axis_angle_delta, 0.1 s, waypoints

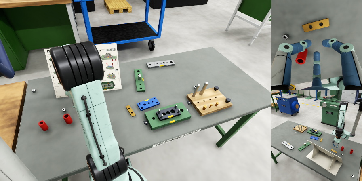R 359 78 81, 1 1 -100, -78 -63 -1, 30, tips 0 -23 146, 20 12 146, -20 11 146. Base. Camera -242 -17 759, 64 -25 -73, -33 -94 3

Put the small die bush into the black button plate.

position: 1.5 4.3 1.1; rotation: 0.08 0.65 -0.76 0.1; gripper: 3.0; thumb: 0.0 0.0 0.0; index: 0.0 0.0 0.0; middle: 0.0 0.0 0.0
base: 0.0 0.0 0.0
